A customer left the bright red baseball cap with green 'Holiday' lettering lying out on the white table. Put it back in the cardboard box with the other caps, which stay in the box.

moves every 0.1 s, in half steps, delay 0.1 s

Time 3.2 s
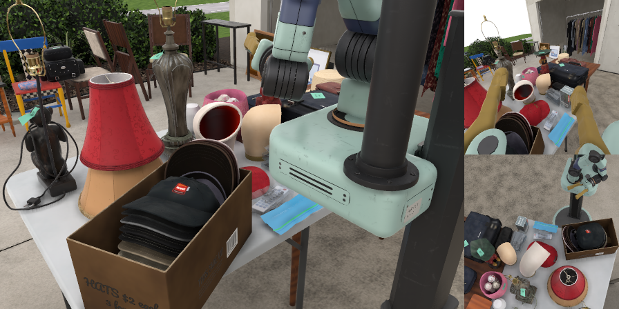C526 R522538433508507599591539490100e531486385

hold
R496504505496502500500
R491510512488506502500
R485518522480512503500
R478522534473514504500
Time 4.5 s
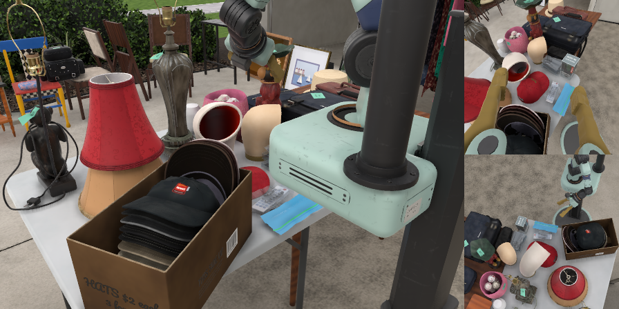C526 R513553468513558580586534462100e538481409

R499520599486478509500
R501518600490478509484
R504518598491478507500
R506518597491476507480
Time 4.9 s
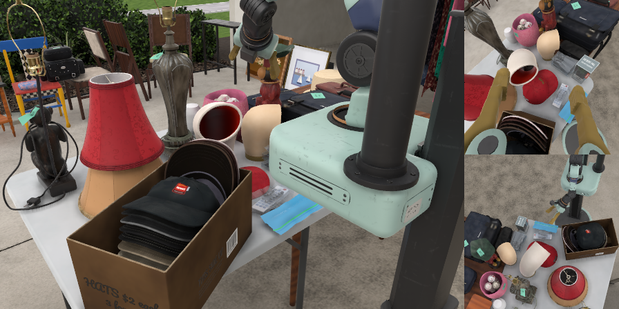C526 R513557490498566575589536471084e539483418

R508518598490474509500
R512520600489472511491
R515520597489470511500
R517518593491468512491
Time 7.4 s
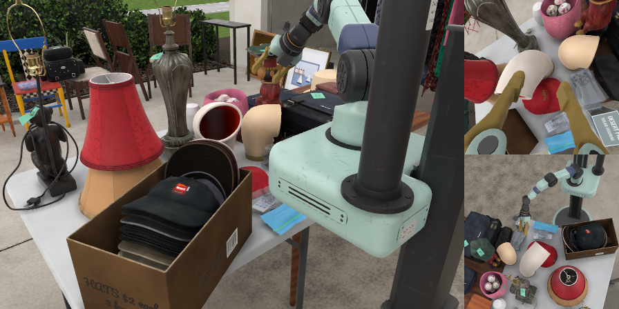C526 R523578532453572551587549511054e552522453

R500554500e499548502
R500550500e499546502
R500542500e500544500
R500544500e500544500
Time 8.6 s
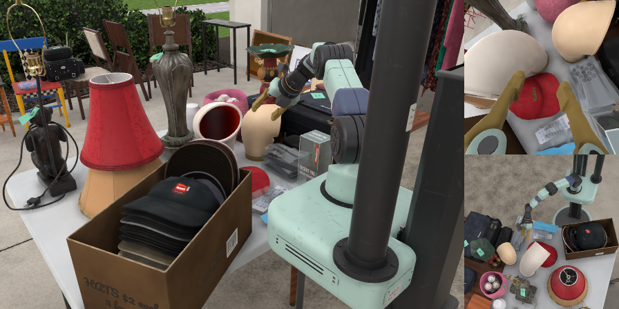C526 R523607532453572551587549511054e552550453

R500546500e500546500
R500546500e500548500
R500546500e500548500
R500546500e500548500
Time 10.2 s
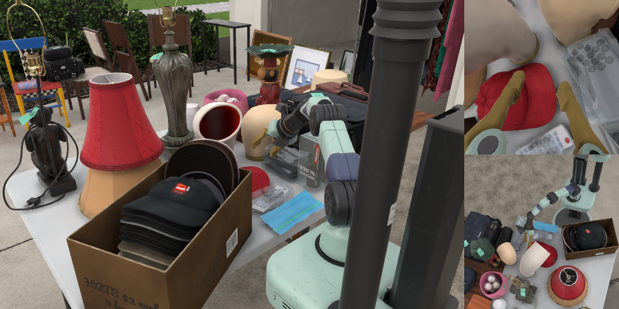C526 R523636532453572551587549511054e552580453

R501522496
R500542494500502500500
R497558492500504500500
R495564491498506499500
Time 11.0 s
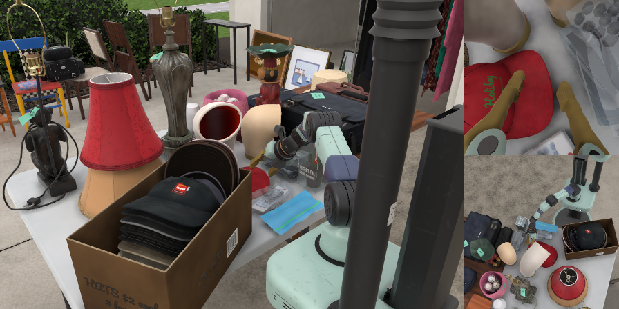C526 R521655530455573551587549508054e551587455

R486520499
R479508498
R486502499
R494502500
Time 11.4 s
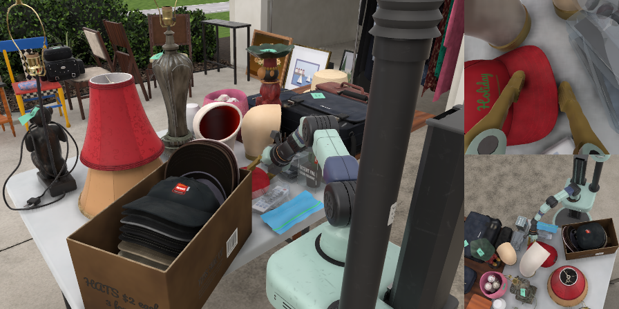C526 R518658529455573552587548508054e549588455

hold
hold
hold
hold
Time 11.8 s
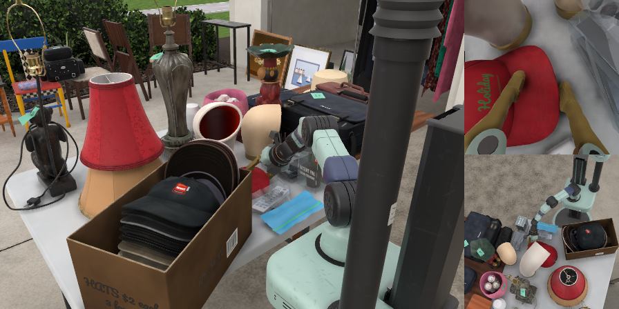C526 R518658529455573552587548508054e549588455

hold
hold
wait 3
R500502500500500500460
R500502500500500500460
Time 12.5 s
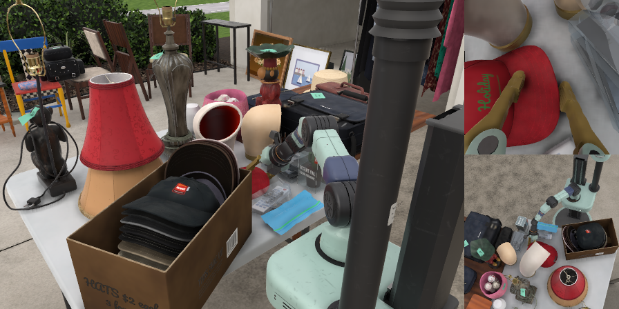C526 R518658529455573552587548508054e549588455

R500502500500500500460
hold
R500502500500500500490
R500506500500500496490
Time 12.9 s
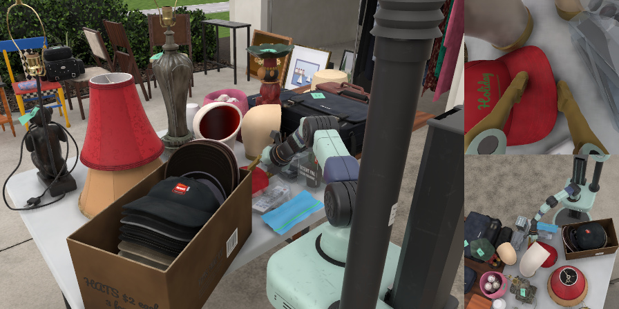C526 R518657529453572552586550508043e549589455

R500508500500500494490
R500500500500500496490
R501486496497500497490
R502472494497500501490
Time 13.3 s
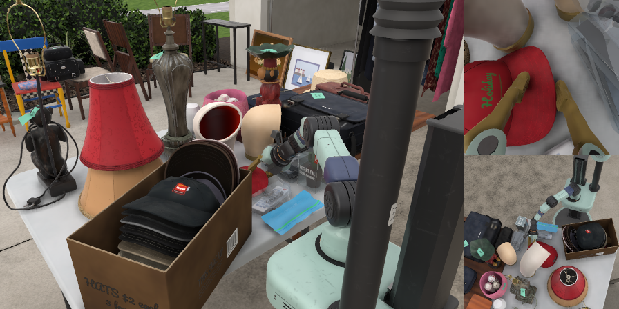C526 R518655529452571551585552508036e550588455

R506470491497500501490
R508466490497500503490
R509464488496500505490
R509466488498500506490
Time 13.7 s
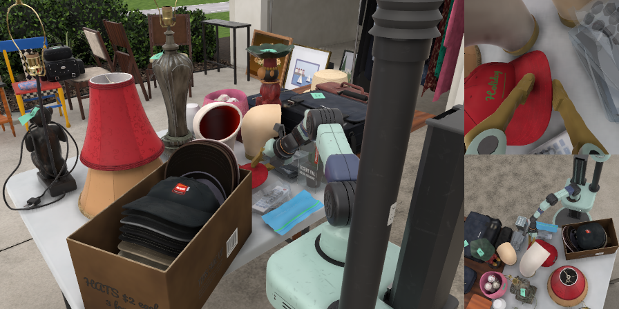C526 R519648527449570550583555507021e552582453

R510466487498500506490
R510466487498498506491
R510466487498498506492
R508466486498500506493
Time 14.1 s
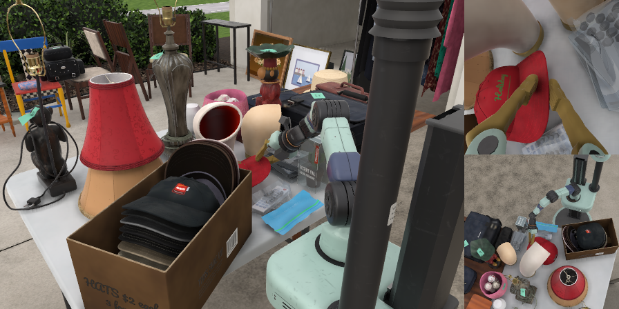C526 R521641525445568549580560507012e554577451

R510468487498500506494
R510466487499498504495
R510464485499498504495
R513458484500500506500
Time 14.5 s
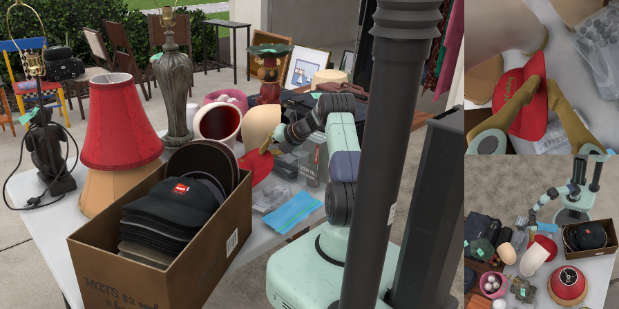C526 R523633521442566548577564506007e556571448

R516450481499500508500
R519442480499498508500
R522436477500498506500
R527426476500500506500
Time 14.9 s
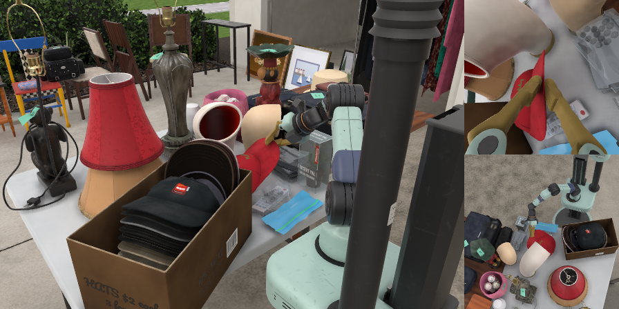C526 R527623518438563547573568506003e558567444

R532412474500500506500
R536406474500500504500
R536404475502502505500
R532412480503504503500
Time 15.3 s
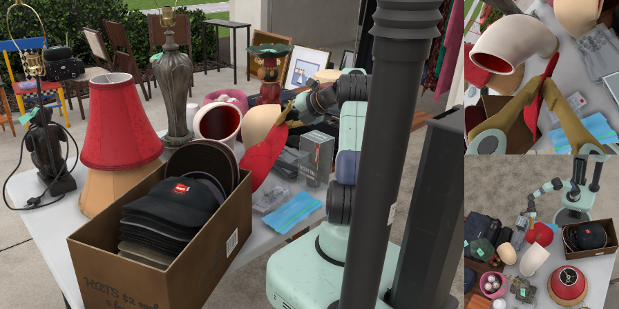C526 R535602511436560548570571506002e561558434

R523424486503504503500
R513448490503502503500
hold
hold
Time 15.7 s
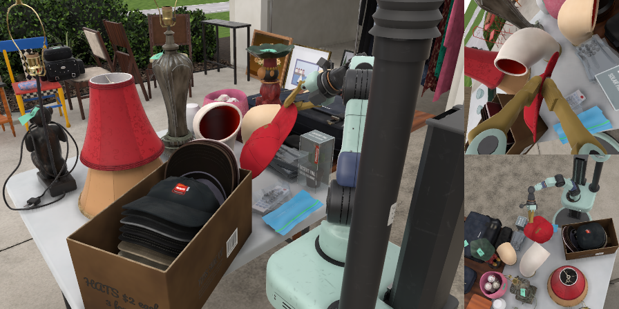C526 R538591509436558550570572506002e562555430

R499500502500500500500
hold
hold
hold
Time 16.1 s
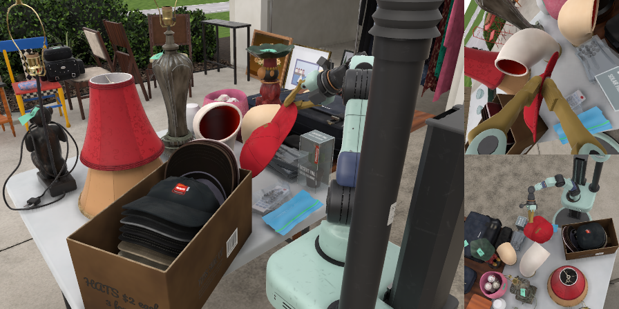C526 R538591509436558550570571506002e562555430

hold
hold
hold
hold
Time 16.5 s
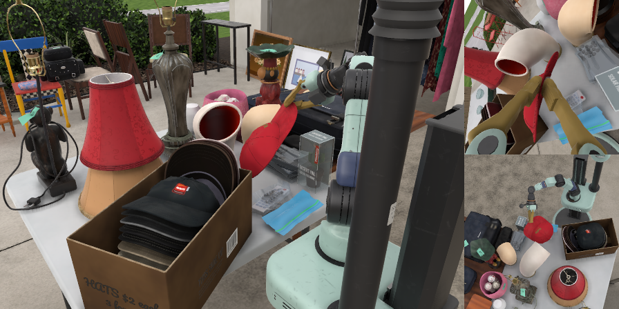C526 R538591509436558550570571506002e562555430

hold
hold
R504472491
R508444480501500503500
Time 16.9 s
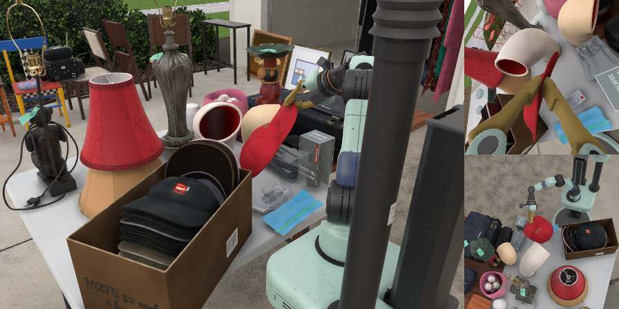C526 R538591509436558550570571506002e562555430

R507416471502502505500
R504402467503504508500
R499392465505504509500
R495390464507504509500
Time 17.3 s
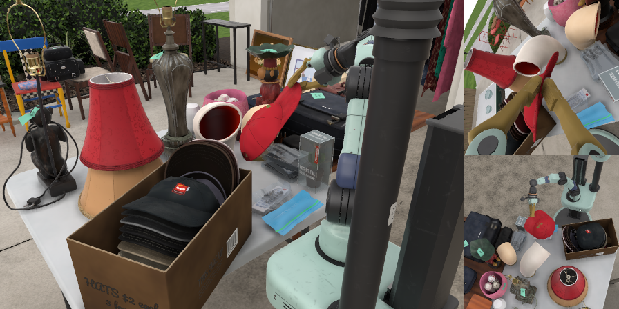C526 R539570502435555553567574506002e562552424

R486392460508502512500
R475398454510500513500
R460408443509494510500
R449420434509488506500
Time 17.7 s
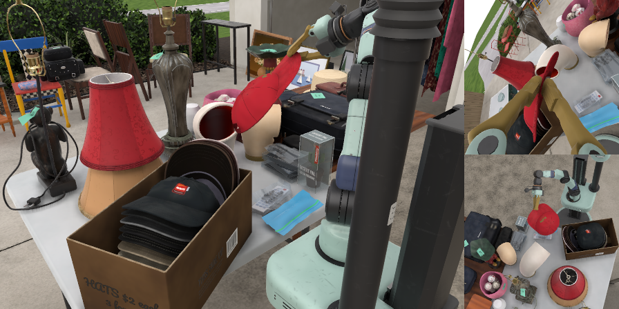C526 R534549492432547556562578510002e560550419

R435440427506480502500
R427460419504474500500
R422478415501470498500
R419490412494466498500
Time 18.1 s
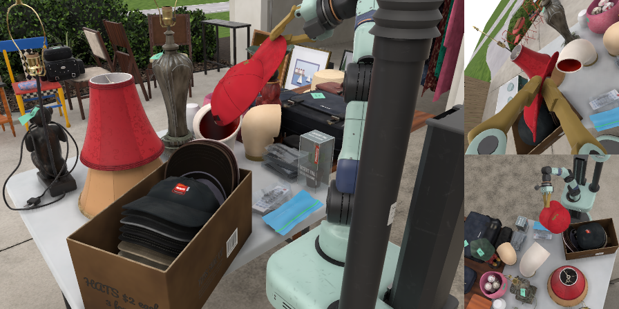C526 R520540476424546546560577522002e557548413

R419496412490462498500
R421500412489462500500
R423504411487462501500
R426506410487460501500
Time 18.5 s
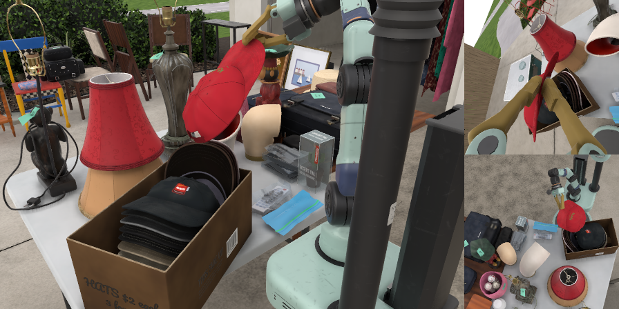C526 R503540457416550521554578531002e554548410

R431506414488460504500
R436508423489460506500
R439510432492460510500
R441514444494462515500
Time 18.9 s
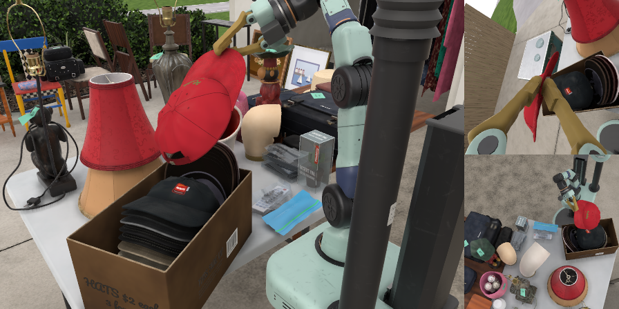C526 R489541441412548494542582539002e552548409

R441520455499464519500
R439528463504468523500
R438542471507474526500
R440558478510482528500
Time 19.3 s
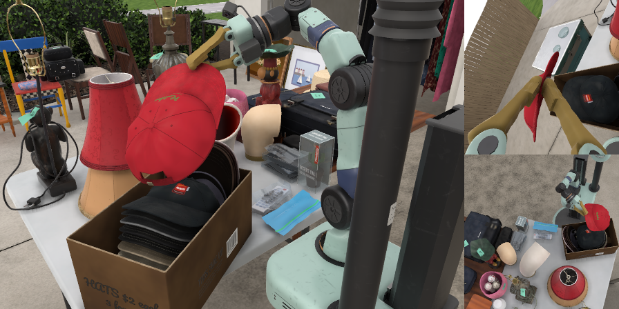C526 R476547433410534474519586548002e552547407

R445576482514490523500
R451592483518496514500
R463602474522500504500
R473608465523502496500
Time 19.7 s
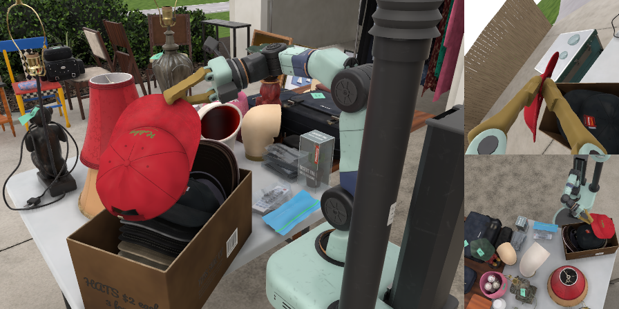C526 R466565428407527474506580559002e553547404

R481604462523500492500
R486596464522500489500
R488586471516500491500
R491578475513498494500
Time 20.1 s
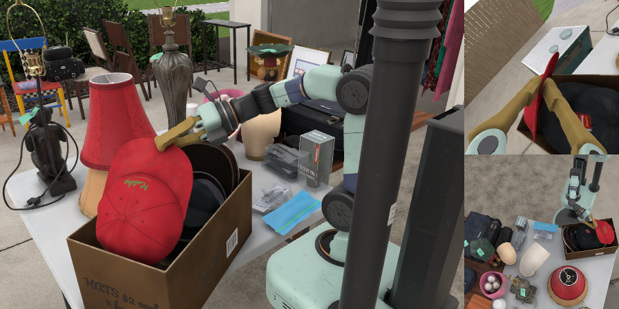C526 R462585421409535479510570571002e553547403

R493568480509498493500
R496558483507500492500
R500550485507500492500
R503544488507500492500
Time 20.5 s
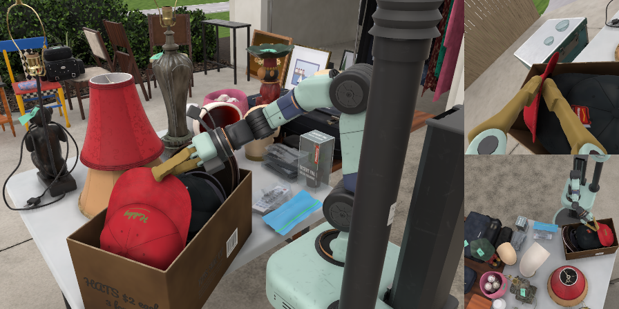C526 R460597417410540481513565575002e550547405

R502526494
R503510499
hold
hold
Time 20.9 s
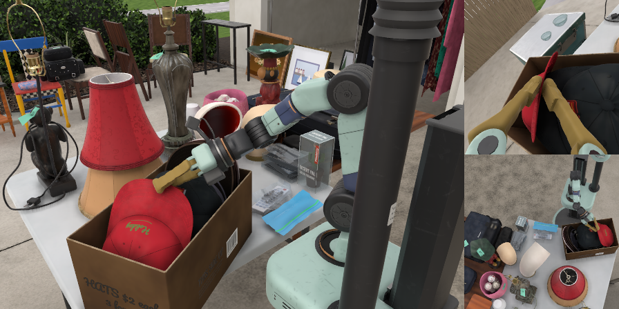C526 R461601416411542482515563576002e550547405

R500500500501500498514
hold
hold
hold
hold
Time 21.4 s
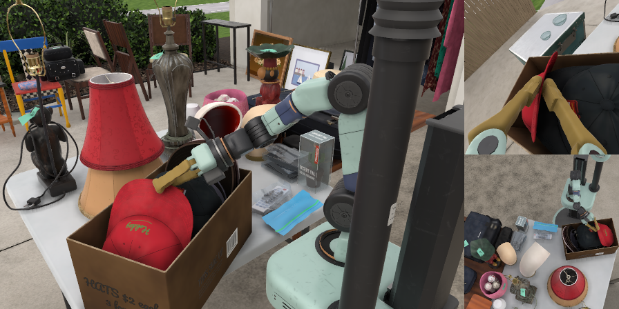C526 R461600416411542483515563576009e550547405

hold
R501498503
R510484513499500502500
R522464522499500502510
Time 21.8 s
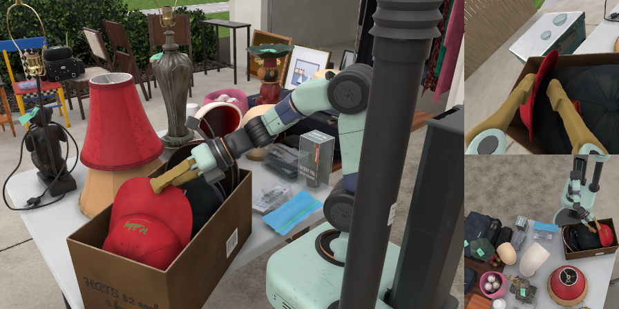C526 R461600417411543482515563576020e551547405

R529438529
R532418532500500500515
R529406529
R523402524500500500516
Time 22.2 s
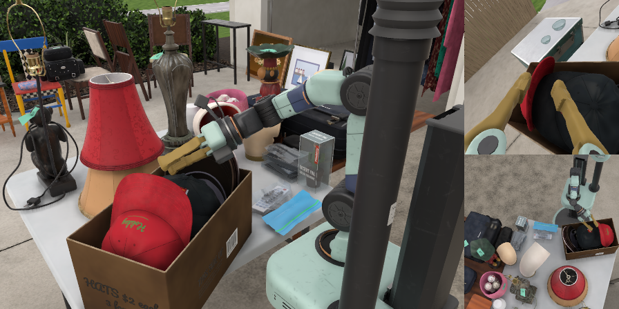C526 R467586423411542482515563576045e557547400

R517414517
R511432511
R505460504
hold
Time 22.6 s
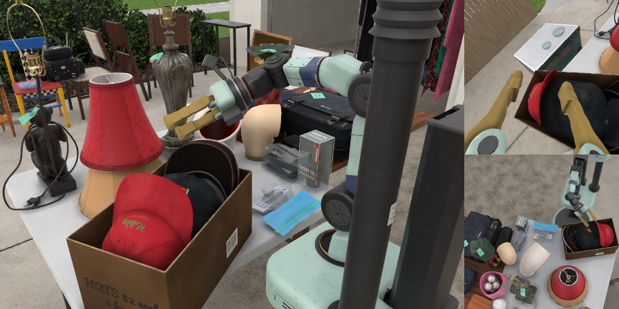C526 R470570426411542483515563576060e557547399

hold
hold
hold
hold
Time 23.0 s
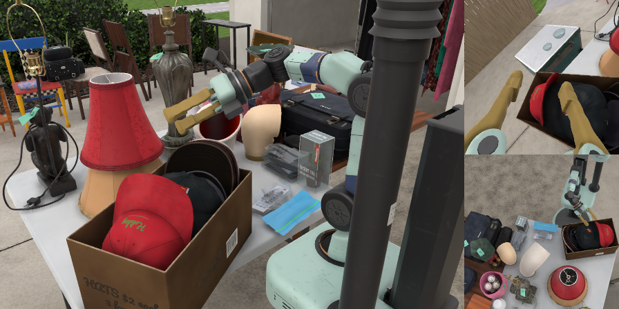C526 R470569426411542482515563576060e557547399

hold
hold
hold
hold
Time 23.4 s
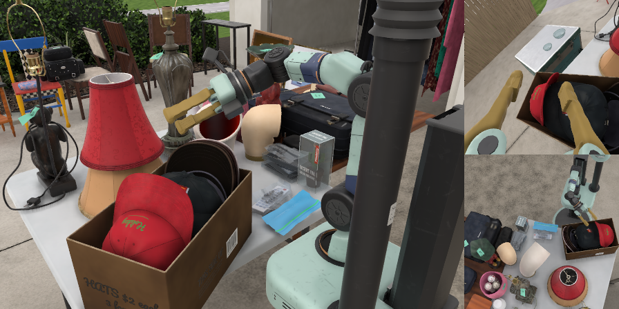C526 R470569426411542482515563576060e557547399

hold
hold
hold
hold
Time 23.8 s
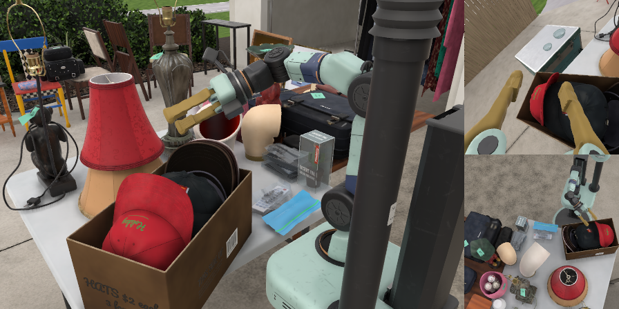C526 R470569426411542482515563576060e557547399

done
